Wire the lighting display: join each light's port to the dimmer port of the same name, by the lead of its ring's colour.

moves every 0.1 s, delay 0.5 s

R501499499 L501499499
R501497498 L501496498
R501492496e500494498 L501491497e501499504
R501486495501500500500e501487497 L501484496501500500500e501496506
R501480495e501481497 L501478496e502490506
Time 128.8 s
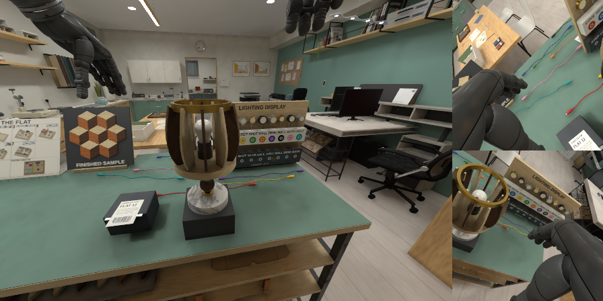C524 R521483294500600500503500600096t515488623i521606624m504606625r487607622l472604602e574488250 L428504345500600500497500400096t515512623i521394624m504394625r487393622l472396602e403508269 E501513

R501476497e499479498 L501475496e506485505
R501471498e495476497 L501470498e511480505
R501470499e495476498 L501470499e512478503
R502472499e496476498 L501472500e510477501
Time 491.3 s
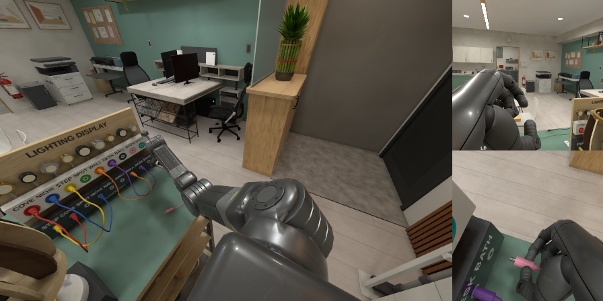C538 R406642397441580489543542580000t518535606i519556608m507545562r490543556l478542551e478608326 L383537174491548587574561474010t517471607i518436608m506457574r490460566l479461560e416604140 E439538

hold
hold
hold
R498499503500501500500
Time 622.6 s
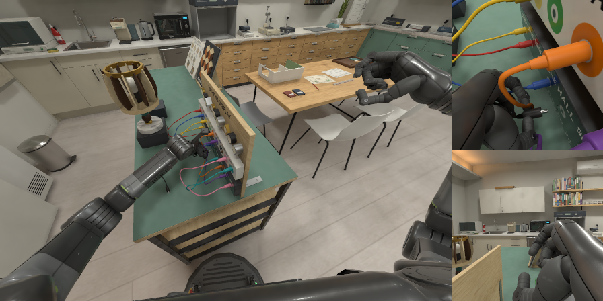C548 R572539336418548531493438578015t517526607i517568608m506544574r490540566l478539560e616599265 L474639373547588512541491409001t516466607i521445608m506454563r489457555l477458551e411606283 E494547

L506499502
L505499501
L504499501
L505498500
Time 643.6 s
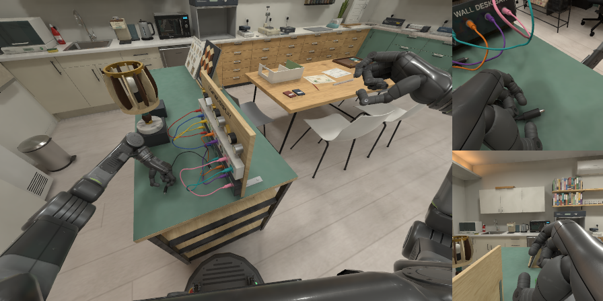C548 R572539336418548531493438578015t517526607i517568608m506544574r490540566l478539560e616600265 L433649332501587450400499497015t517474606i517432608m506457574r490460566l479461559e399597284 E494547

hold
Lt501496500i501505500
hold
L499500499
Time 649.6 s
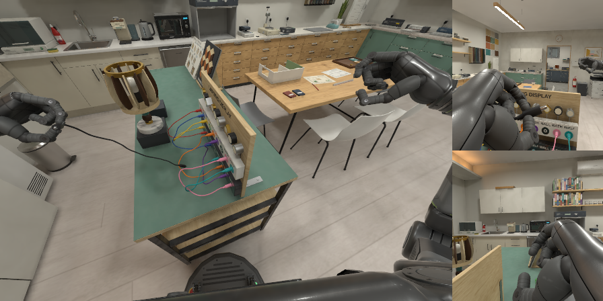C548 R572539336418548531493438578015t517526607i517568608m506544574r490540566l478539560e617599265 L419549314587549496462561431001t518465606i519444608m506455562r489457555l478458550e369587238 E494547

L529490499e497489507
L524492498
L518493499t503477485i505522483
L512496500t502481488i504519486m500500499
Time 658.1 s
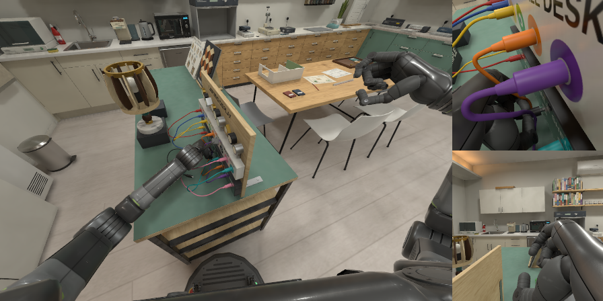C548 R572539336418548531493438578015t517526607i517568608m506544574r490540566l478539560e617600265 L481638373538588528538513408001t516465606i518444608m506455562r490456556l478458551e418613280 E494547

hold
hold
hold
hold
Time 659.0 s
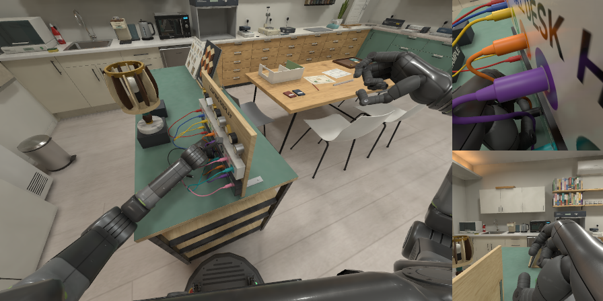C548 R572539336418548531493438578015t517526607i517568608m506544574r490540566l478539560e617600265 L483637374537588530541513410000t515465606i518444609m506455562r490456556l478458551e421613280 E494547

Lt504478486
Lt505476483i506523482
Lt504478485i505521484m500500501r500501501
Lt502488494i502510492m500501505r500502503l501502504
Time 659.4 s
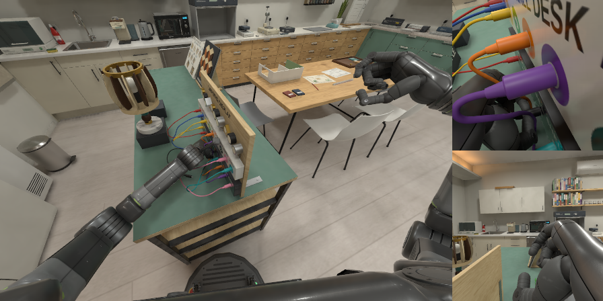C548 R572539336418548531493438578015t517526607i517568608m506544574r490540566l478539560e616599265 L481637373539587529538514408000t516465606i518444609m506455562r490456556l478458551e416613279 E494547

Lt501500499i500497498m500501507r500501505l501502506
Lt501505501i499492499m500501510r500502506l501502507
Lt501506501i499491499
Lt500506501i499493500r500500502l500501503
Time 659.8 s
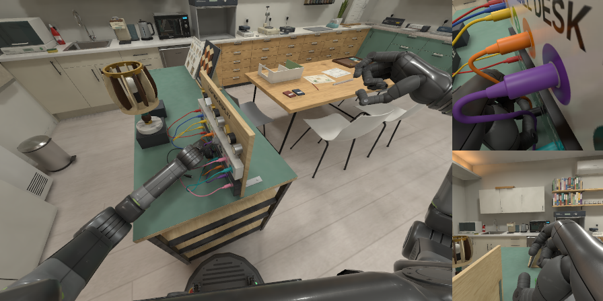C548 R572539336418548531493438578015t517526607i517568608m506544574r490540566l478539560e616599265 L481637373539587529537514408001t517465607i518444609m506455562r490457556l478458551e416613279 E494547

Lt500502499i500498500m500500502r500500502
Lr500500502
Lr500500502l500500501
Lr500500502
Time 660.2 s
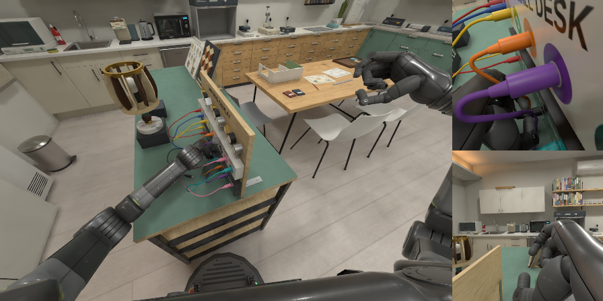C548 R572539336418548531493438578015t517526607i517568608m506544574r490540566l478539560e616599265 L480637373539587529538514408007t517469607i518438607m506456572r490459562l479460558e416613280 E494547

L497493498499502500500
L493483497499504500500r500501501
L484473494499508499500
L472468489498511498500
L460469485497513498500
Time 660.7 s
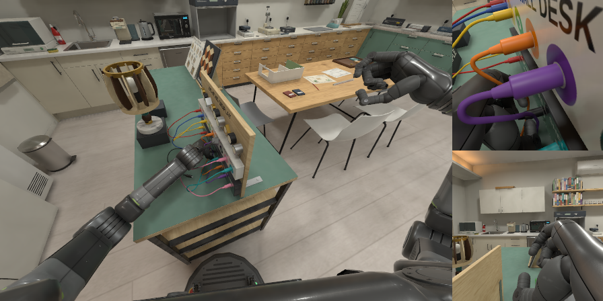C548 R572539336418548531493438578015t517526607i517568608m506544574r490540566l478539560e616599265 L480637373539587529537514408010t517470606i518435607m506456574r490459565l478461559e416612280 E494547

L452477482497514499500e448474484
L452482477497515499500
L455482473497514499500
L466484466497514498500
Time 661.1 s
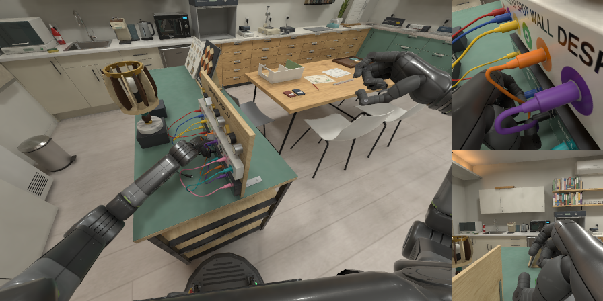C548 R572539336418548531493438578015t517526607i517568608m506544574r490540566l478539560e616599265 L475629371543587524529512405010t517471606i518435607m506456574r490460566l478461560e408608279 E494547

L478489459497514498500
L489505457497514499500
L495524463497514499500
L498542474496514499500
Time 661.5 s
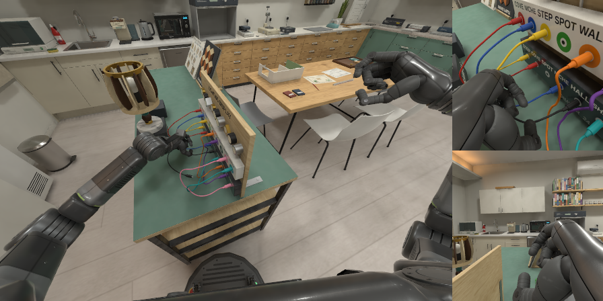C548 R572539336418548531493438578015t517526607i517568608m506544574r490540566l478539560e617600265 L458621362547588512511507401010t517471606i518435607m506456574r490460566l478461560e389599272 E494547

L500550487496514500500
L502547499497512500500
L503537505498510500500
L503523506499506500500
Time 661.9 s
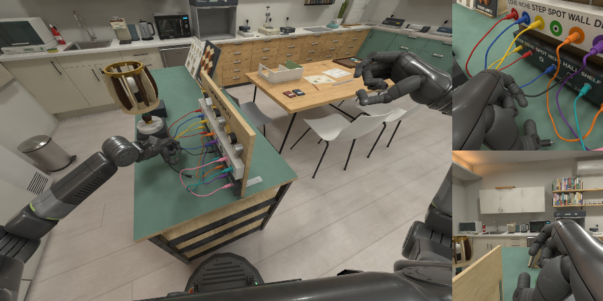C548 R572539336418548531493438578015t517526607i517568608m506544574r490540566l478539560e617600266 L452622347549587500492504400010t517471606i518435607m506456574r490460566l478461560e379594261 E494547

hold
L500502501
hold
hold
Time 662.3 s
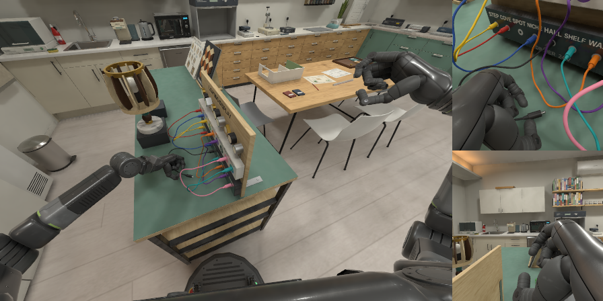C548 R572539336418548531493438578015t517526607i517568608m506544574r490540566l478539560e617600265 L452640344548587488476500403010t517471606i518435607m506456574r490460566l478461560e381598260 E494547

L501505503t500503500i500497500
L504512506i499497500
L505519509i499497500
L505521508
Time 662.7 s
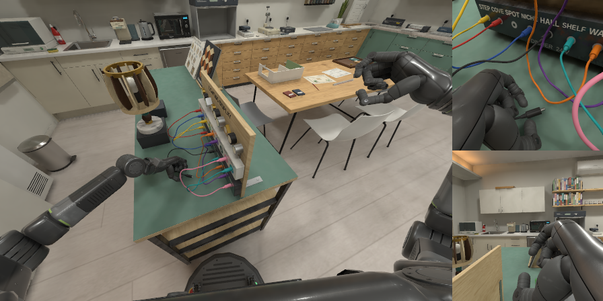C548 R572539336418548531493438578015t517526607i517568608m506544574r490540566l478539560e617600265 L453643345548587486474499404010t517471606i518435607m506456574r490460566l478461560e382599261 E494547

L503518505t500501500
L501513502
hold
hold
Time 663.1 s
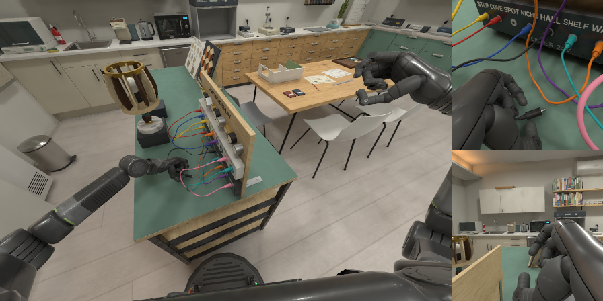C548 R572539336418548531493438578015t517526607i517568608m506544574r490540566l478539560e617600265 L454647347548587486474499404014t517473606i517433607m506456574r490460566l478461560e385601263 E494547

hold
hold
hold
L499500500t500495500i501504500
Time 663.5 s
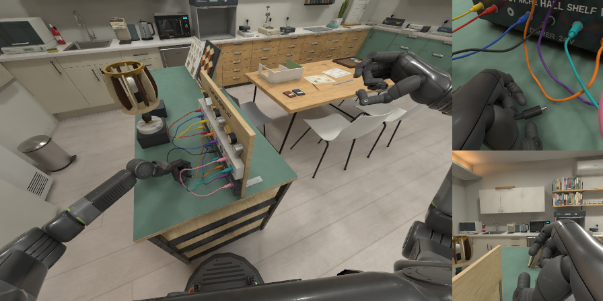C548 R572539336418548531493438578015t517526607i517568608m506544574r490540566l478539560e617600265 L455652349548587486474499404015t518474606i517432607m506456574r490460566l478461560e387603263 E494547

L499501500
Li501504500
Li500504500
Li500504500
Lt499498501i500504501
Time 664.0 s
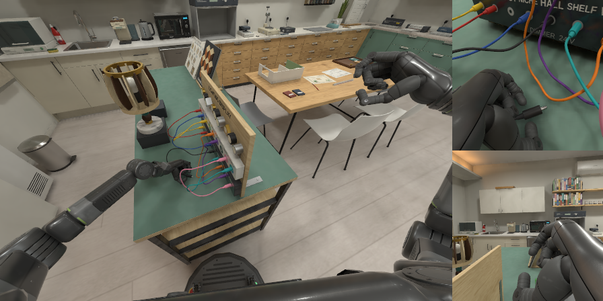C548 R572539336418548531493438578015t517526607i517568608m506544574r490540566l478539560e616600265 L455652349548587487474500404015t518474606i517432607m506456574r490460566l478461560e387603263 E494547

Lt499497501i500504501
Lt499496500i500504500
Li501505500
Lt500499500i501505500
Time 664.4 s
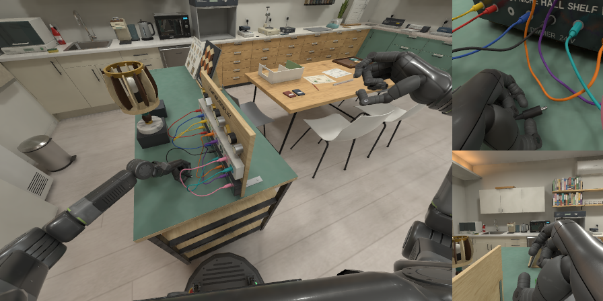C548 R572539336418548531493438578015t517526607i517568608m506544574r490540566l478539560e617600265 L455652349548587487474500404008t518470606i518437607m506456574r490460566l478461560e387603264 E494547

Lt500496498i501505498
Lt502485492i503514491m500500497r500499498l501500498
Lt503476484i505521483r500500497
Lt503474483i505523483m500500497l501500497
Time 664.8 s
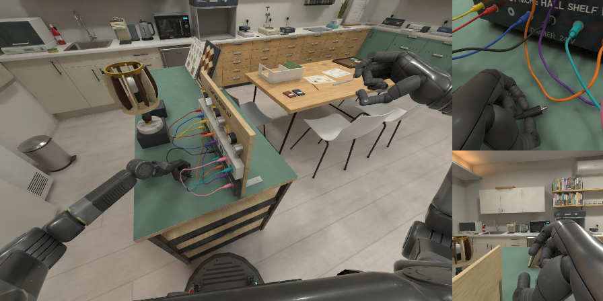C548 R572539336418548531493438578015t517526607i517568608m506544574r490540566l478539560e617600266 L455652349548587487474500404003t518467607i518441608m506456574r490460566l478461560e387603264 E494547

Lm500500497r500500497
Lm500500497r500500497l501500497
Li505523483m500500497r500500497
Lm500500497r500500497l500500498
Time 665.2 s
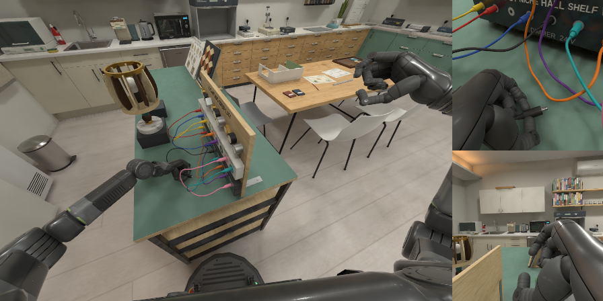C548 R572539336418548531493438578015t517526607i517568608m506544574r490540566l478539560e616600265 L455653349548587487474500404001t518466606i519444607m506456573r490460565l479461559e387603264 E494547

Lm500500497r500500497l500500498
hold
Lm500500497r500499498l500499498
hold
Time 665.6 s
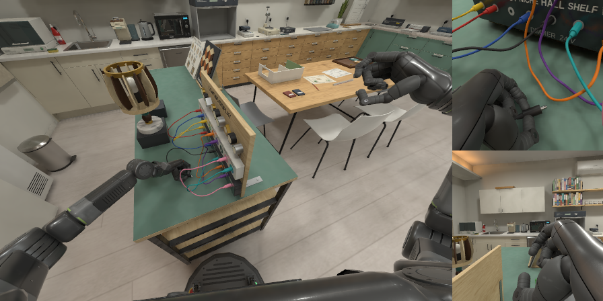C548 R572539336418548531493438578015t517526607i517568608m506544574r490540566l478539560e617600265 L455653349548587487474500404000t518465606i519444607m506456569r490460561l479461556e387603264 E494547

hold
Lm500499498r499499499l500499499
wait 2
L500489499500498500500r500499499l500499499
L500476499500494501500
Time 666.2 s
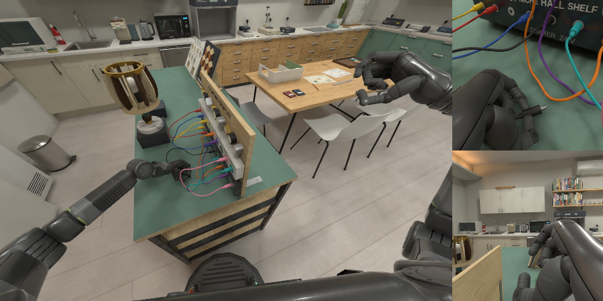C548 R572539336418548531493438578015t517526607i517568608m506544574r490540566l478539560e617600265 L455652349548587487474500404000t518464606i519444607m507455563r490459557l479459552e387603264 E494547

L499459500500491501500t503476484i505522484r500499499e488485500
L499449499499488502500t503480487i504519487m500499499r500499499l500500499
L499444499498487502500t502483490i503517490
L500443499498486502500t503480488i504519488
L501444499498487502500t503478485i505521485m500501501
L504444498498487502500t504476483i505523482
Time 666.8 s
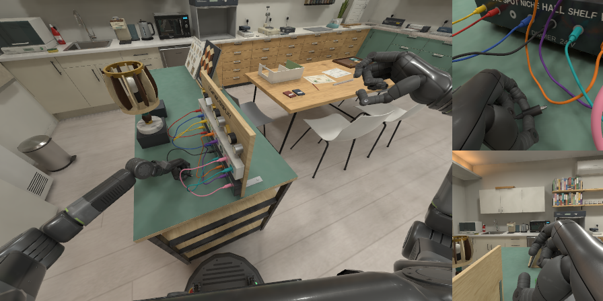C548 R572539336418548531493438578015t517526607i517568608m506544574r490540566l478539560e617599265 L455647349548587489479499402000t518464606i519444608m507455562r490458556l478458551e385601263 E494547

L513448496498487502500t504475482i506524481l500500501
L523452494498487502500
L536465492498487502500
L545480491497487502500
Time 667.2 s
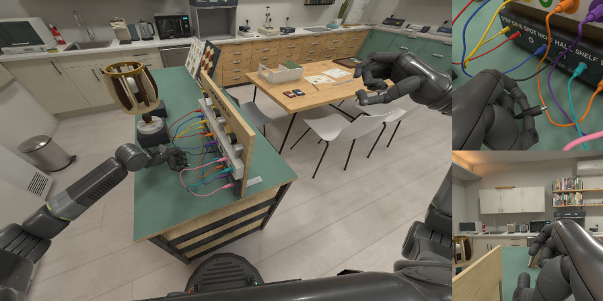C548 R572539336418548531493438578015t517526607i517568608m506544574r490540566l478539560e617600265 L455626349547588496496497400001t518465606i519444608m506454561r490457555l478458550e382595266 E494547

L549499493497487501500
L545512497498487501500e541510528
L533521500498489501500
L519520502499492501500t503478486i505521485l501500499
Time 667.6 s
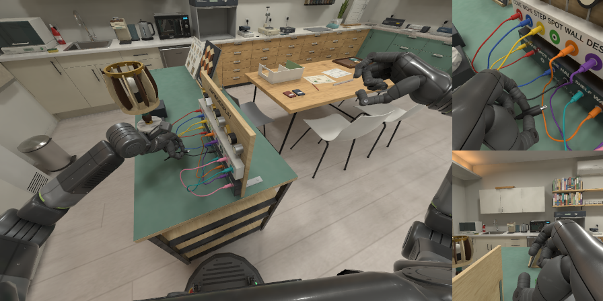C548 R572539336418548531493438578015t517526607i517568608m506544574r490540566l478539560e617600265 L461606347544590502514495401000t518465606i519444608m507455562r490457555l478458551e388592276 E494547

L507513501t502482489i504517488m500499498r499499499l500499499
Lt501486493i503514492
Lt501488494i503512493m500499499
Lt501488493m500500501l501500500
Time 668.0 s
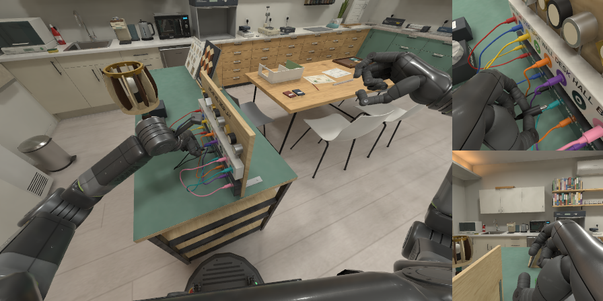C548 R572539336418548531493438578015t517526607i517568608m506544574r490540566l478539560e616600265 L479607345542590507532492405000t518464606i519444608m507455562r490457555l478458551e402595287 E494547

hold
hold
Lr500500501l501501501
L498499499
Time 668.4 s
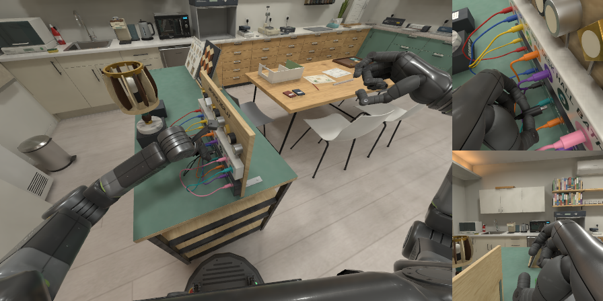C548 R572539336418548531493438578015t517526607i517568608m506544574r490540566l478539560e616599265 L482611346541591508537492407001t518465607i519444608m507454561r489456555l477457550e405597288 E494547

hold
hold
hold
L503498502499499502500
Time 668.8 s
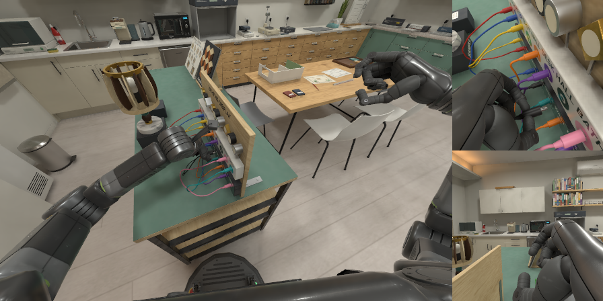C548 R572539336418548531493438578015t517526607i517568608m506544574r490540566l478539560e616599265 L482611346541591508536492407001t517465606i518444608m507454562r489456555l478457550e405597288 E494547

L506496505498498503500
L509496506499499503500
L509497505499499502500
L508498503
L507498502
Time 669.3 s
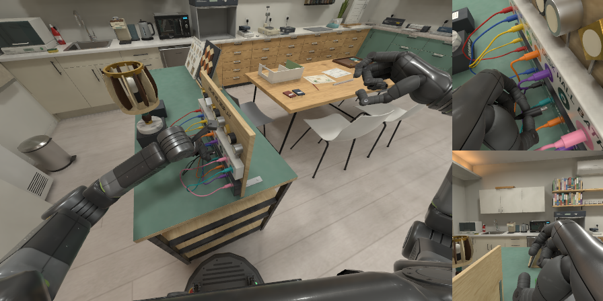C548 R572539336418548531493438578015t517526607i517568608m506544574r490540566l478539560e616599265 L482611346541591508536492407001t517465606i519444608m507454562r489457556l478458551e406597288 E494547

L506499501
L505499501
L504499501
L504499501
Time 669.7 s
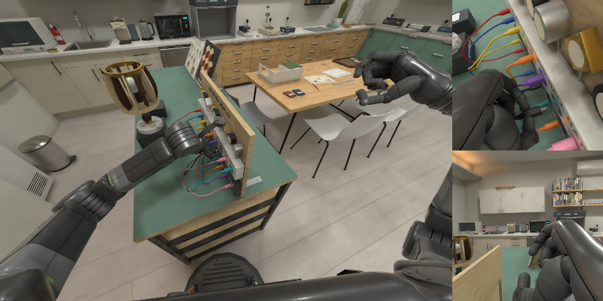C548 R572539336418548531493438578015t517526607i517568608m506544574r490540566l478539560e616599265 L486610348537592507538491408001t517465606i519444608m507454562r489457556l478458551e411595292 E494547

L504499500t502484492i503515491
L505498500501499500500t503482490i504517489
Lt504480488i504519487
L504499499500500500500t505477485i505521484
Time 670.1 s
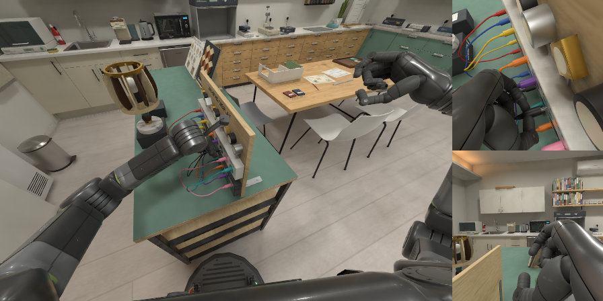C548 R572539336418548531493438578015t517526607i517568608m506544574r490540566l478539560e616599265 L488610349537593507539491408001t517465606i519444608m507454562r489457556l478458551e413595293 E494547

Lt505475483i505523482
L503499499i506524481
hold
L505498499
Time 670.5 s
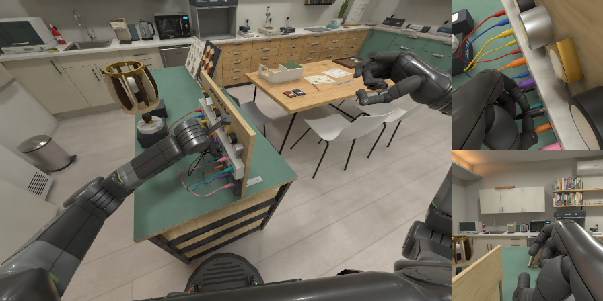C548 R572539336418548531493438578015t517526607i517568608m506544574r490540566l478539560e617600265 L489610349537593508540492409001t516465606i519444608m507454562r489457556l478458551e415595294 E494547

L508498499500499500500
L510497499
L512497499500499499500
L513497500501499499500
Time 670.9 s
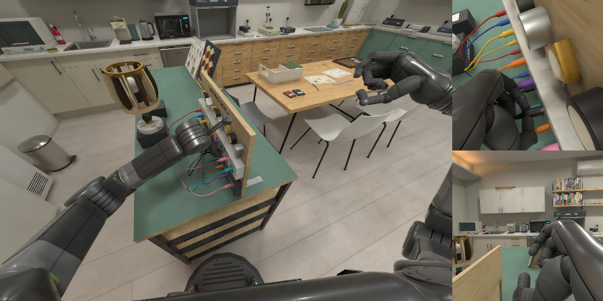C548 R572539336418548531493438578015t517526607i517568608m506544574r490540566l478539560e617600265 L489610349537593507540491409000t516465606i519444608m507454562r489457556l478458551e415595294 E494547

L513497500
L513497499
L511497499500501500500
hold
